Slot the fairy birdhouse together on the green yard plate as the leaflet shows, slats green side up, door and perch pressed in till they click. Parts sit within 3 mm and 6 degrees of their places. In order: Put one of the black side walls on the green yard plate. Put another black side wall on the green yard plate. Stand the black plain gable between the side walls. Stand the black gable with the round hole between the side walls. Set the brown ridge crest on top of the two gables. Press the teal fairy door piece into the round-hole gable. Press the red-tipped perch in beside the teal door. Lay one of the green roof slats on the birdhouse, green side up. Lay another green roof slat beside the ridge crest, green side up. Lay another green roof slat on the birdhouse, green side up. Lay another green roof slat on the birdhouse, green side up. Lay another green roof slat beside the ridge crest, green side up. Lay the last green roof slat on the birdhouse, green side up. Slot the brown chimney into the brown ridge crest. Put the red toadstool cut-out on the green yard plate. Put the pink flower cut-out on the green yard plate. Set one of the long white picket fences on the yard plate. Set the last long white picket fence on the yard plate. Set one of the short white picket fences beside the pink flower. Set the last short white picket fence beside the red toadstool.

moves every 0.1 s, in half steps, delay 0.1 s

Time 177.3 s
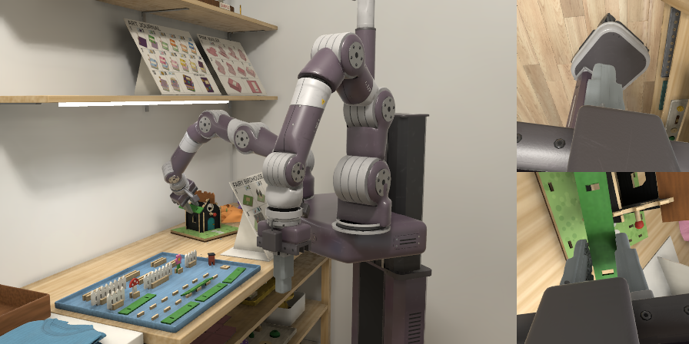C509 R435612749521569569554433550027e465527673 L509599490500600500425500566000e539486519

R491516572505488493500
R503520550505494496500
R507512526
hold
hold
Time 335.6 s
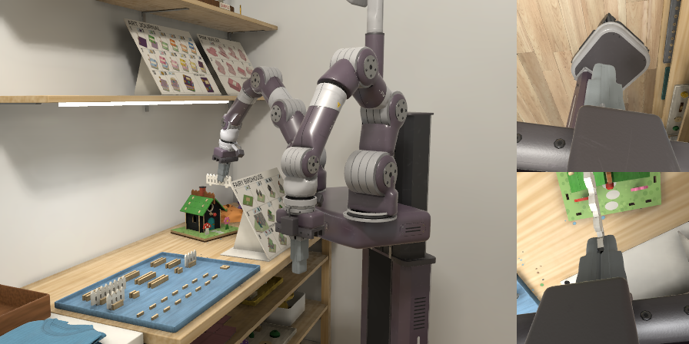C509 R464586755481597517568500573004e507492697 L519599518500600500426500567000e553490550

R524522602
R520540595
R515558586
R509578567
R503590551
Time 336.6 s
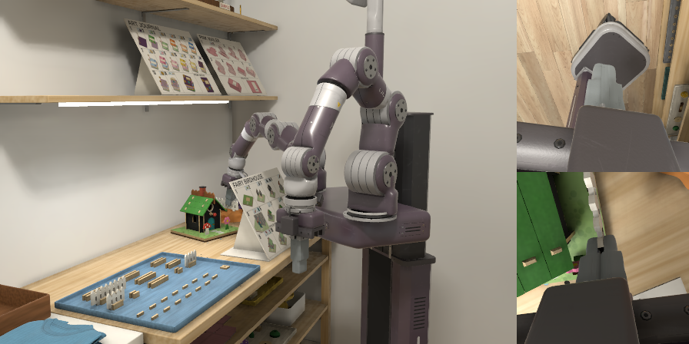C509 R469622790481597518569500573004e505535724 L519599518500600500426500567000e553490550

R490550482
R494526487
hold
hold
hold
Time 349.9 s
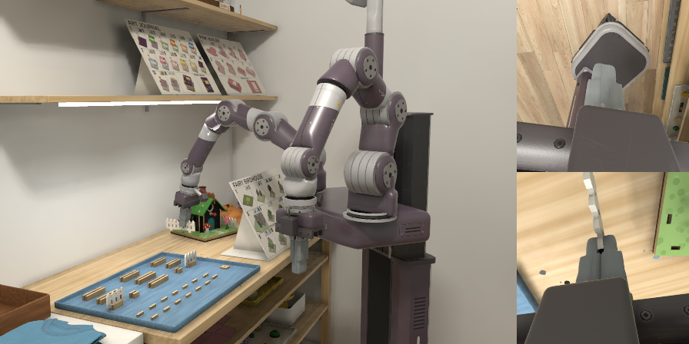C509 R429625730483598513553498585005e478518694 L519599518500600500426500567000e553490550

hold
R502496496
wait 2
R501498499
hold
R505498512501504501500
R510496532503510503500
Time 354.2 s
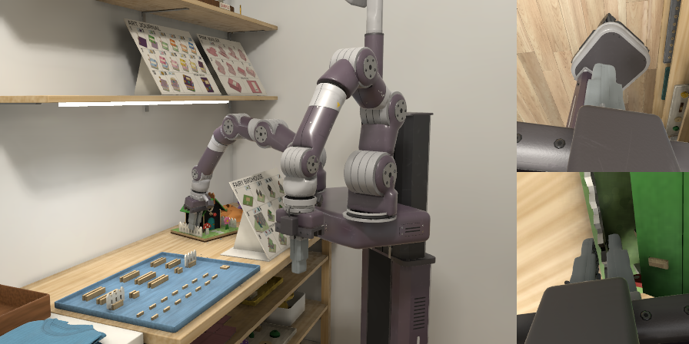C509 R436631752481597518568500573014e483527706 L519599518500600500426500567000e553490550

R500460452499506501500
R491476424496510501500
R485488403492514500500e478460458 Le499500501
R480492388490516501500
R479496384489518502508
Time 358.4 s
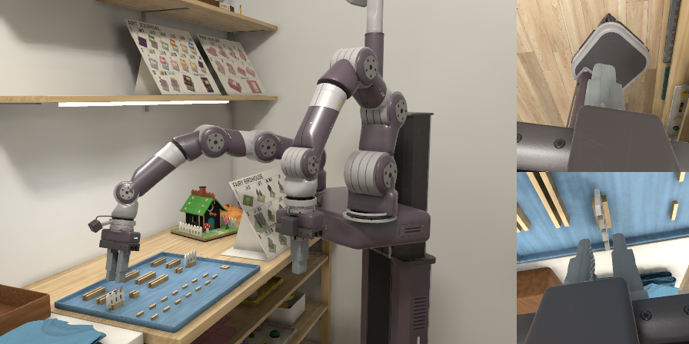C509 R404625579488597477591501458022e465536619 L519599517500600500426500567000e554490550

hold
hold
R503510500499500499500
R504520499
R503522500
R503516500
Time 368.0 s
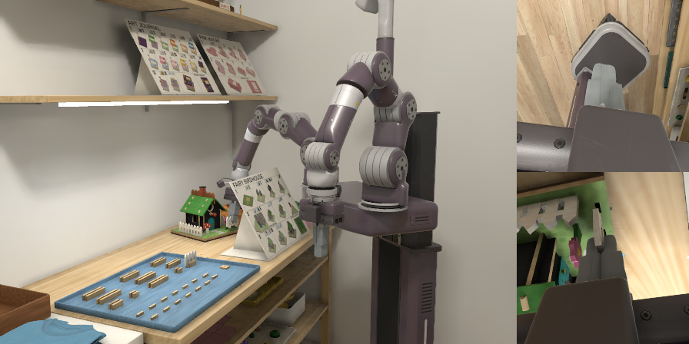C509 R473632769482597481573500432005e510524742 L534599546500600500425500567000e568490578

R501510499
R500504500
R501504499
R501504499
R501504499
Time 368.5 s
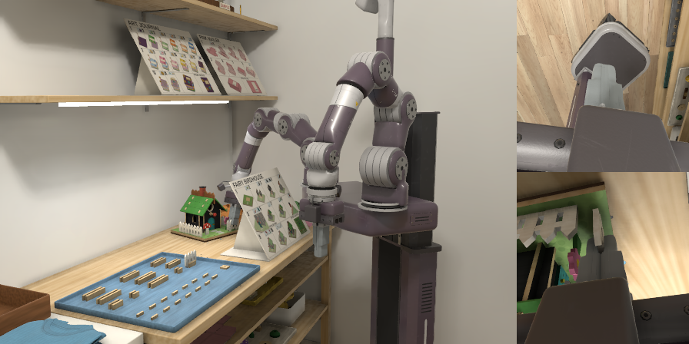C509 R473635770482597482573501432005e509526742 L534599546500600500425500567000e568490578

hold
R501500499
hold
hold
R501500499
R501504499
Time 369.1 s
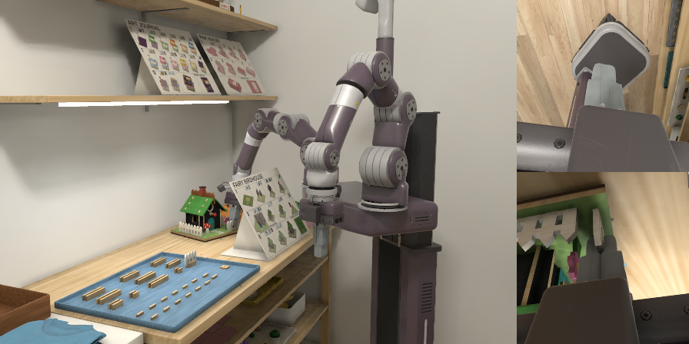C509 R473635770482597482573501432005e509527743 L534599546500600500425500567000e568490578

hold
R500502497500500500510
R500502497500500500509
hold
hold
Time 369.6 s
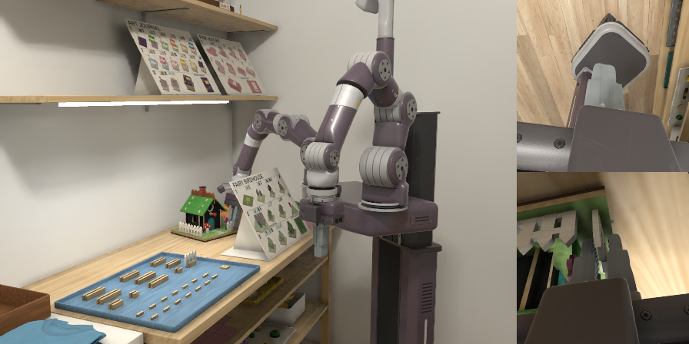C509 R473637770483597482573500432014e509528743 L534599546500600500425500567000e568490578

R503492500
R505468503
R508444503
R502444487501500499500
R495460464503498497500
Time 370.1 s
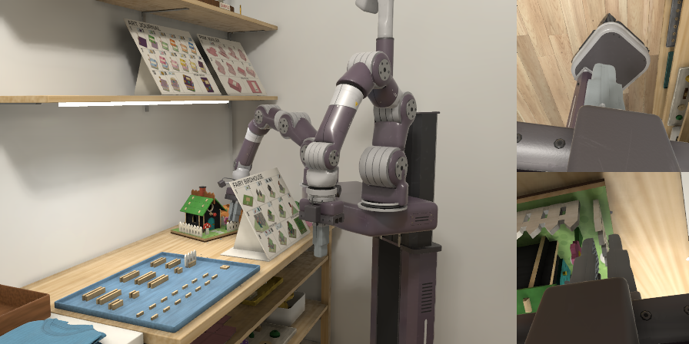C509 R474629770482597482573501432014e510524742 L534599546500600500425500567000e568490578

R484476437504496496500
R477486416507496496500
R475492402509494495500
R473492398510492494508
R472492396512492492500
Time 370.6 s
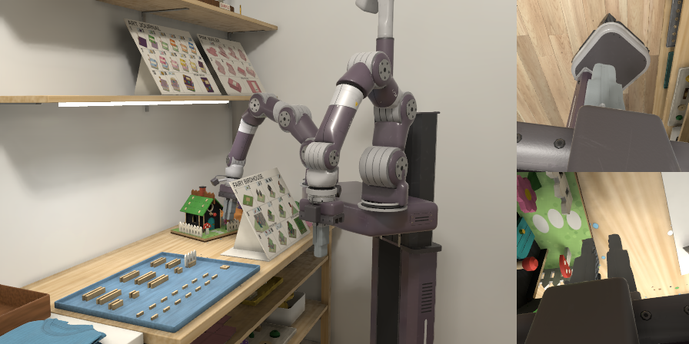C509 R468625748487599489576503436022e504511727 L534599546500600500425500567000e568490578

R473492398512492492500
R473492398512490492500
R473494398513490491500
R472494399513490491500
R472492399513490491500
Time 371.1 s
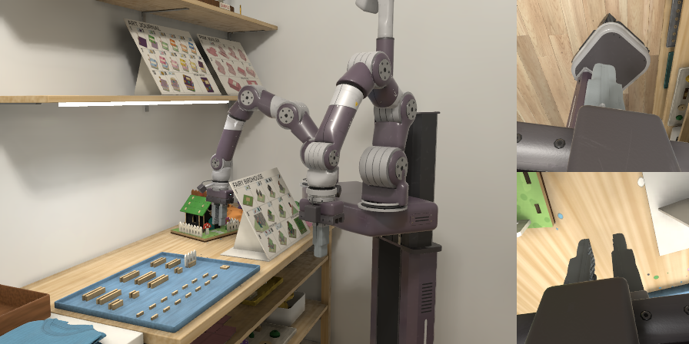C509 R461624724495600499581504442022e496506711 L534599546500600500425500567000e568490578

R473490401513490491500
R473492401513490491500
R472492399513490491500
R472492399512492492500
R472492399510492491500
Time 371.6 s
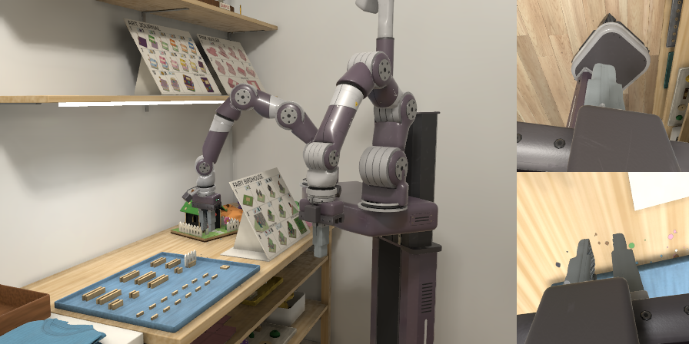C509 R453622698502599512587504450022e489505689 L534599546500600500425500567000e568490578

R472492399510492491500
R472492399509492492500
R472494399507492493500
R474498408506494492500
R478506421505496493500
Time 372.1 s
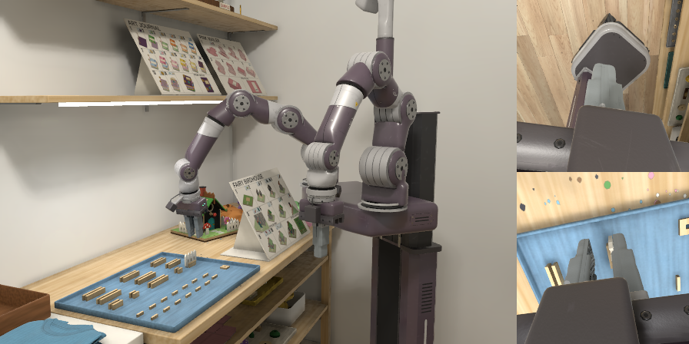C509 R446620671509597522590502457022e485510669 L534599545500600500425500567000e568490578

R487520450
R496530477500498500500
R500524494
hold
hold
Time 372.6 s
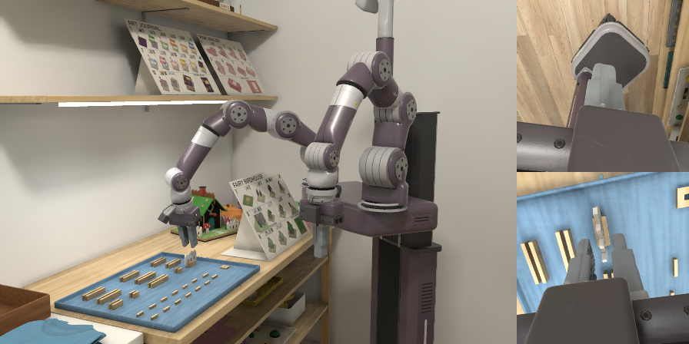C509 R443625662511596524591500458022e482519661 L534599545500600500425500567000e568490578

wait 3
R501498501
hold
R503498503
hold
R501498501
hold
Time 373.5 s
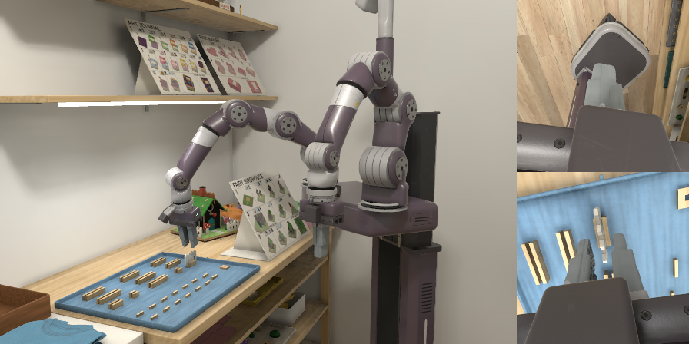C509 R443625662510597524591500458022e482518661 L534599545500600500425500567000e568490578

R500506503500502500500
R498518504
R498522504
R500518503
R501518504
R504524504
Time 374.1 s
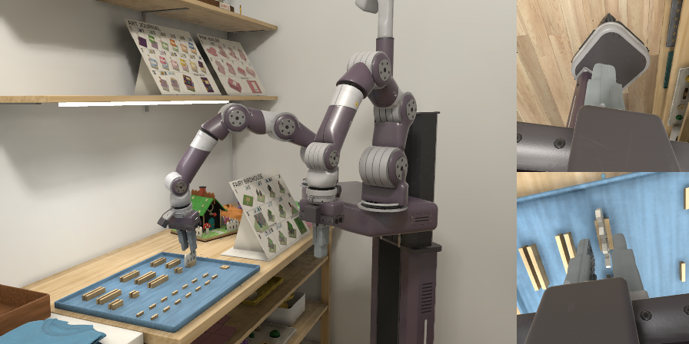C509 R442629663511597524591500458022e481522661 L534599545500600500425500567000e568490578

R504528504
R504526504
R504520504
R501510504
R501504501
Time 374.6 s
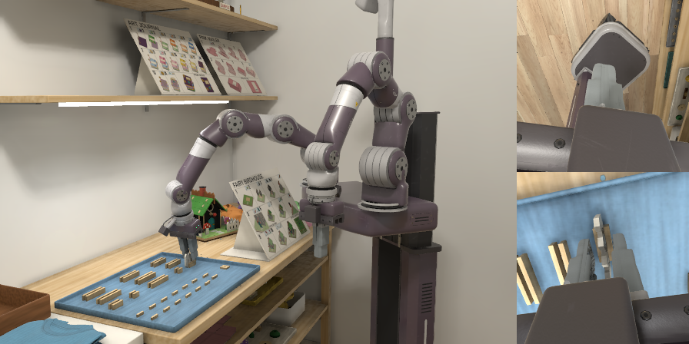C509 R443636664511596524591500458022e479526662 L534599545500600500425500567000e568490578

hold
hold
R501498501500500500479
hold
hold
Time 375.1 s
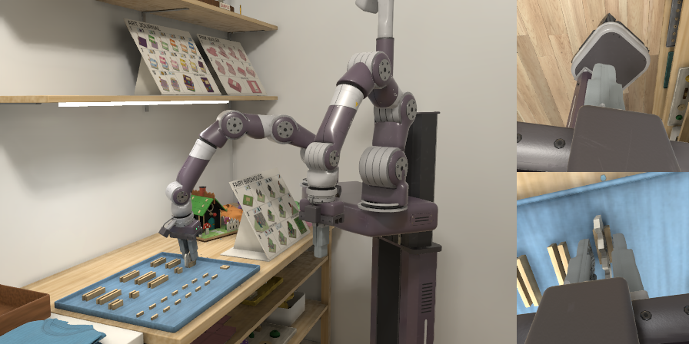C509 R443637664511597524591500458006e479527662 L534599545500600500425500567000e568490578

hold
hold
hold
R501492501
R501484501
R501474501
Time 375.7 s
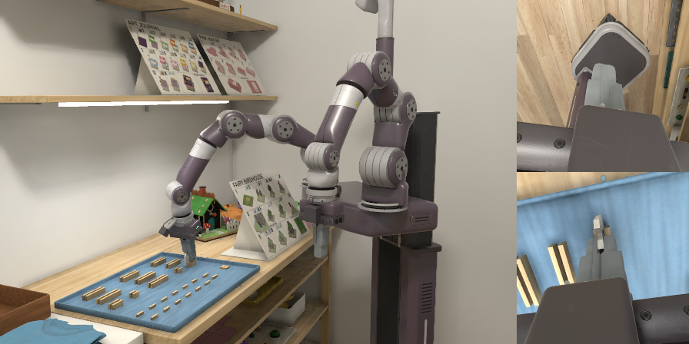C509 R443636664511597524591500458004e479527662 L534599545500600500425500567000e568490578

R503466503
R503462513500502500500
R507464529
R511476557500504500500
R514486582500506500500
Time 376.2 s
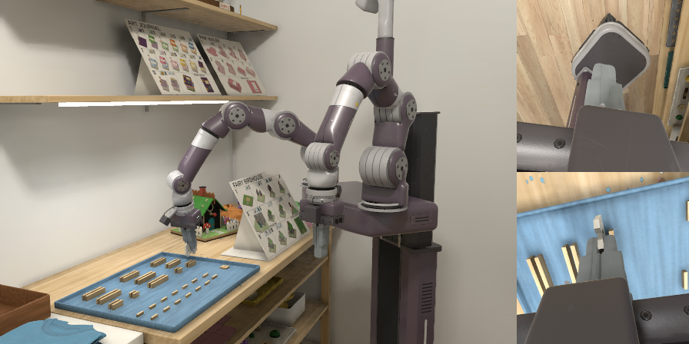C509 R444628668511597523590501457004e481520664 L534599545500600500425500567000e568490578

R516492596500510500500
R517494600500510500500
R517496603501512499500
R517494603501512499500
R517494603501514499500
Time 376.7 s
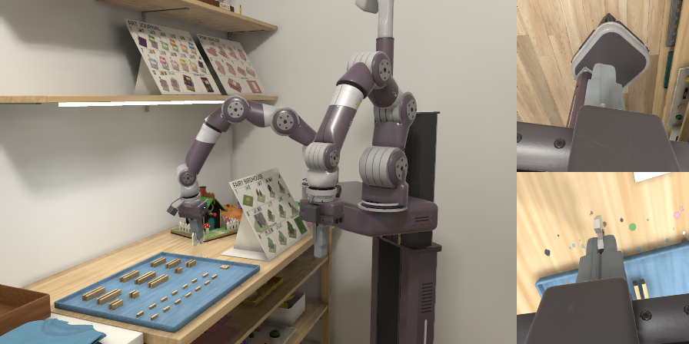C509 R447626693513597522586500449004e482515679 L534599545500600500425500567000e568490578

R517494603500514500500
R517496603501512501500
R517496603503512500500
R515494599503512500500
R516494596501512499500
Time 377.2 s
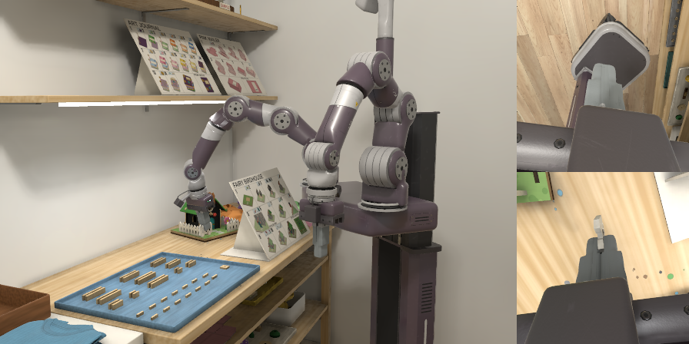C509 R451625720516597520579500439004e484515696 L534599546500600500425500567000e568490578

R513496584501508499500
R511496570503506500500
R506496540503504500500
hold
hold
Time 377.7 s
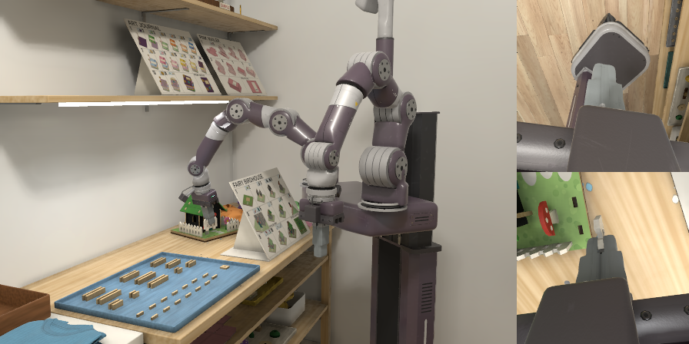C509 R454625737518596520575500434004e486517708 L534599546500600500425500567000e568490578

hold
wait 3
R503498497
hold
hold
hold
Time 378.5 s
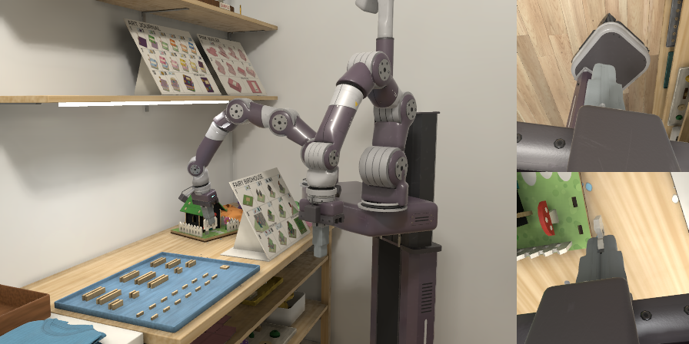C509 R454625737518596520575500434004e486517708 L534599546500600500425500567000e568490578

R506496519499502501500
R508498539
R507508550500504500500
R504520550
R499530535501502501500
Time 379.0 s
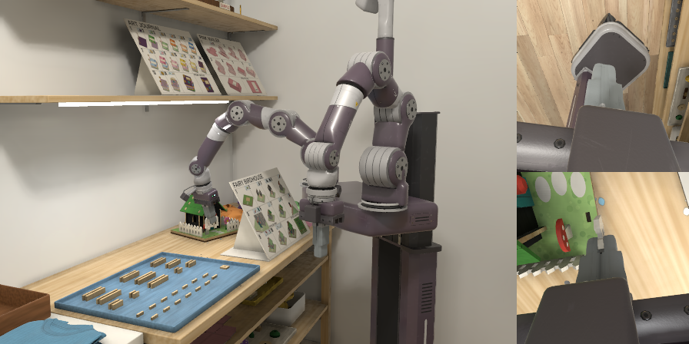C509 R455626745518596519574499432004e487519712 L534599546500600500425500567000e568490578

R496532517
R497520503
hold
hold
hold
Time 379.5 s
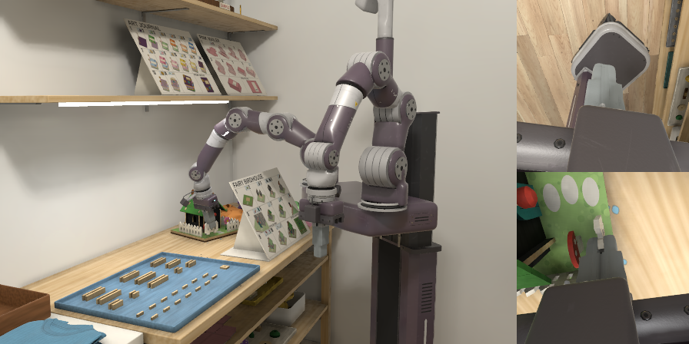C509 R454632748518597519573500432004e486525715 L534599546500600500425500567000e568490578

R501504499
R501508499
R501508499501500501500
R501506499
R501504499
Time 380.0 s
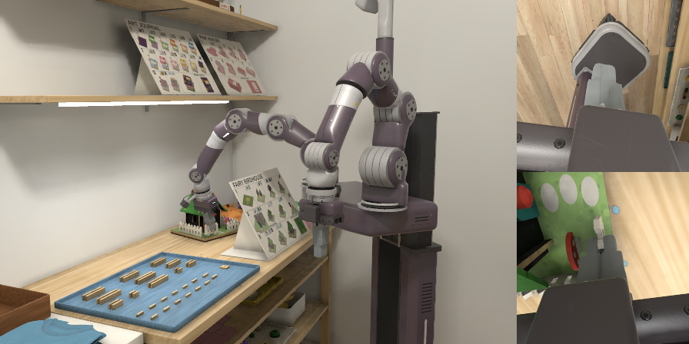C509 R454633748518596520573500432004e485526715 L534599546500600500425500567000e568490578

R501504499
R501504499
R501504499
hold
hold
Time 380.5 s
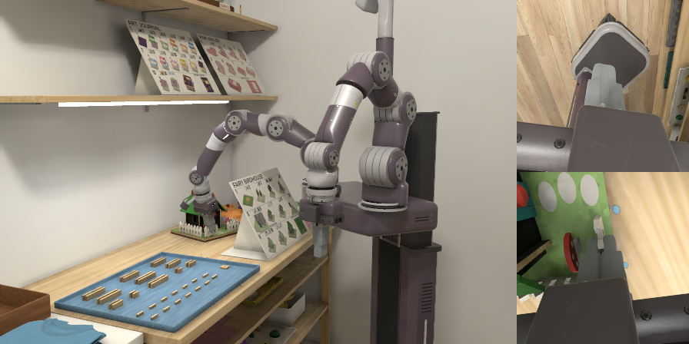C509 R453635748517597520573501432004e485528715 L534599546500600500425500567000e568490578

hold
R503502500
R503504500
R501504499
R501502499500500500510
R501502499500500500509
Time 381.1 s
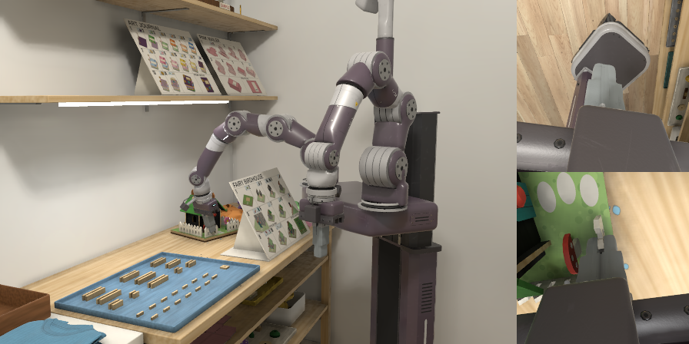C509 R454636748518596520573501432015e484529715 L534599546500600500425500567000e568490578

hold
hold
R501492499
R500468494
R495442491
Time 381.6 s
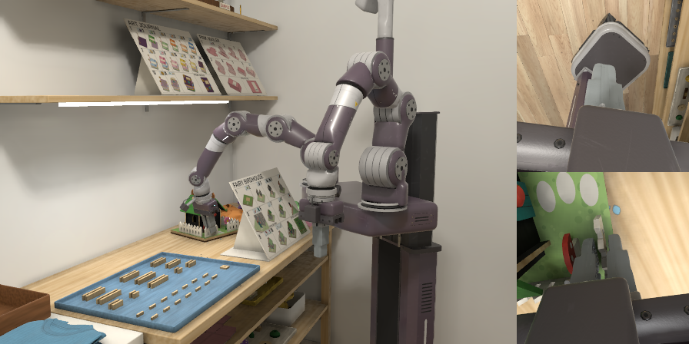C509 R453636748518596520573500432013e484529715 L534599546500600500425500567000e568490578

R495434491
R498436494
R501426499500500503500
R503414503501500510500
R501422504502498520500e537422494 Le500500500
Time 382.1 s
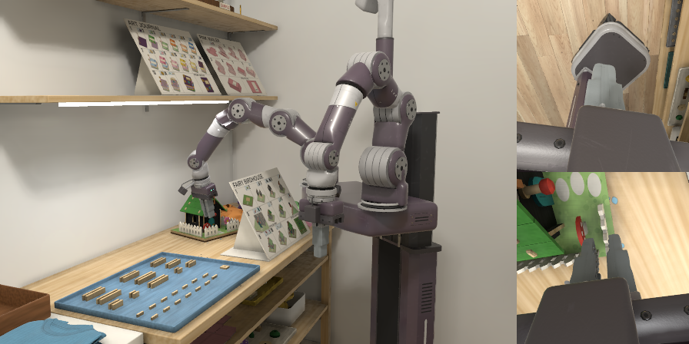C509 R452618747515597520573502432013e488517712 L534599546500600500425500567000e568490578

R498436504502496530540e543426494
R496446504504496534540
R496450504503498537540
R494452502502496536540
R494452502502496536500
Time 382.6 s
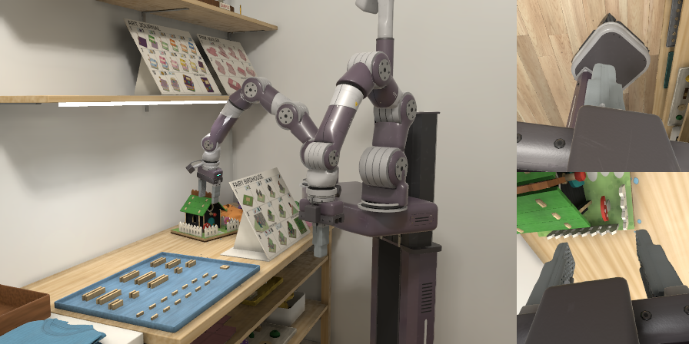C509 R451603748487596523571525435079e500499710 L534599546500600500425500567000e568490578

R494452502504496534500
R497454503502498530500
R499458501503498524500
R499464501503498519500
R500478500
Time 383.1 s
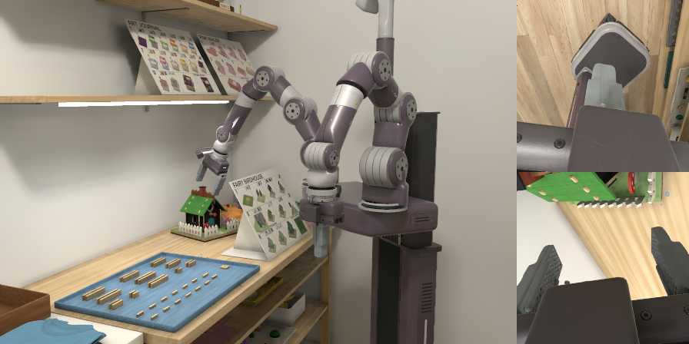C509 R449591749462589525564545438094e510490708 L534599546500600500425500567000e568490578

hold
hold
R500498500
hold
hold
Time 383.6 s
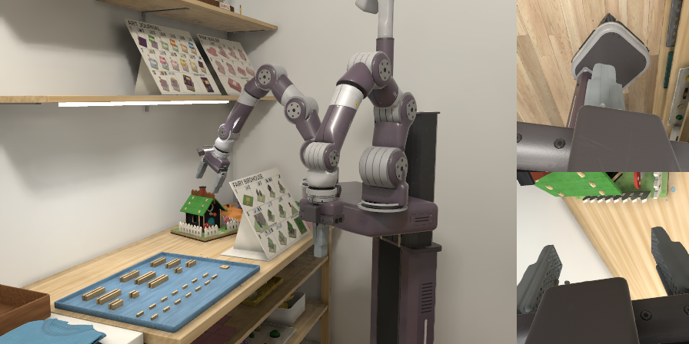C509 R449589749460588525563547438094e512488707 L534599546500600500425500567000e568490578

hold
hold
hold
hold
hold
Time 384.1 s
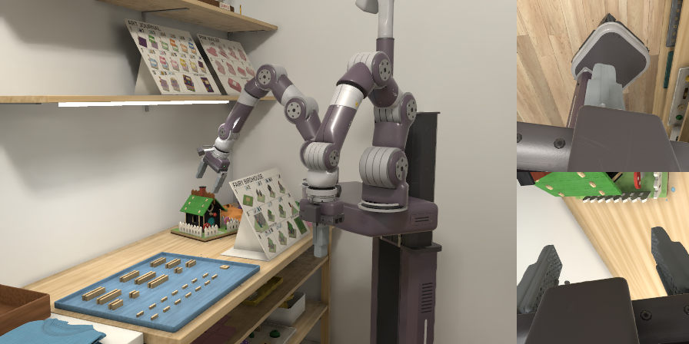C509 R449589749460588525563547438094e512488707 L534599546500600500425500567000e568490578

hold
hold
hold
hold
hold
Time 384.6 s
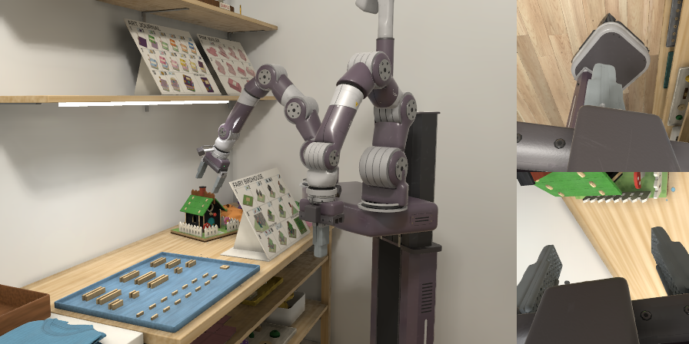C509 R449589749460588525563547438094e512488707 L534599546500600500425500567000e568490578

done
